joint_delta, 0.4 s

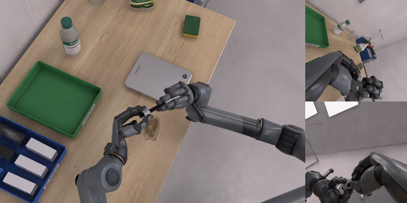R joints 43 9 -50 75 -2 57 53, 480 201 265, -14 98 11, -10 -12 99, 7, tips 17 37 122, 25 61 124, 6 61 123, -14 43 57. L joints -19 55 26 119 -66 48 -120, 470 256 268, 22 -97 1, -90 -20 39, 13, tips 16 -33 123, 25 -64 125, 6 -61 124, -13 -40 59. Torso joints 655. Camera 88 456 1223, 39 -22 -89, -35 -93 8

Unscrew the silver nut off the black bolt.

R738440469153396904151493t503520492i500488496m499492496r500500500 L493615514472545563685487t503487496i499509497m500504498r500498498
